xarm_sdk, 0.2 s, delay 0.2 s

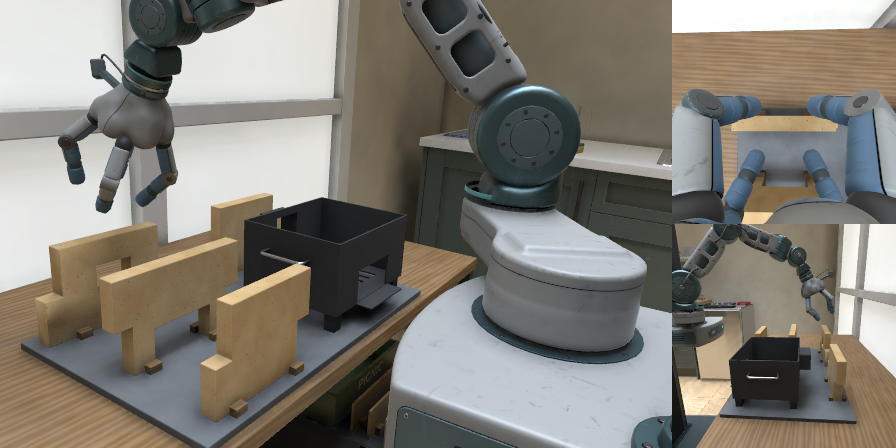R 677 20 969, 46 1 -89, -66 -67 -35, 72, tips 0 -45 157, 46 0 158, 0 46 158, -46 0 158. Camera 12 535 1156, 47 -84 -28, -86 -50 6
arm.set_servo_cartesian([677.2, 20.0, 968.8, -158.5, -17.2, -51.3])
arm.set_gripper_position(381)
arm.move_thumb(0.0, -45.4, 157.4)
arm.move_index(45.9, 0.0, 157.6)
arm.move_middle(0.0, 45.5, 157.6)
arm.move_ring(-45.5, 0.0, 157.6)

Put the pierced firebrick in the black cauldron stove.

arm.set_servo_cartesian([689.1, 23.2, 928.9, -177.7, -2.0, -47.7])
arm.set_gripper_position(247)
arm.move_thumb(0.0, -32.1, 154.8)
arm.move_index(27.0, 0.0, 152.9)
arm.move_middle(0.0, 26.4, 152.9)
arm.move_ring(-26.4, 0.0, 152.9)
